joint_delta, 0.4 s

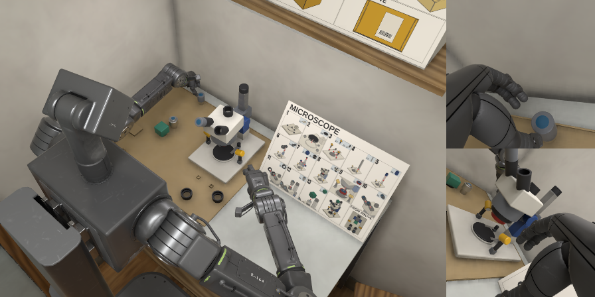R joints 23 63 -50 124 51 -24 5, 442 -129 155, 27 32 -91, 58 70 42, 64, tips 12 1 105, 20 77 105, 6 78 106, -8 34 56, -18 33 50. L joints 44 18 -11 50 11 -52 46, 707 339 82, 22 -26 -94, -77 -64 0, 40, tips 13 -13 105, 20 -66 105, 5 -66 105, -8 -34 55, -18 -33 50. Torso joints 774. Base. Camera -182 -554 1278, 47 40 -78, 64 -76 0

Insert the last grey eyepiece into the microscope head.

R501500499500501500499499t500501500i500500500m500500500r500500500l500500499 L506494499478496513503501t499500500i500500500m500500500r500500499l500500500 B500500500
